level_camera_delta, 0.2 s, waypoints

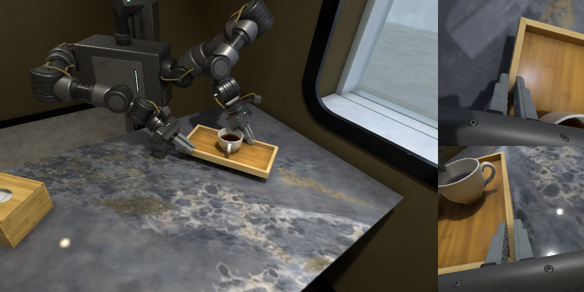R -56 558 747, 83 46 -32, -36 0 -93, 10. L 159 559 821, 52 83 -21, -36 -1 -93, 10. Camera 612, 4 59 81, 100 -7 0

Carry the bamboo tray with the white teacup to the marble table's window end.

R515512516499495499490 L512511525501494500490
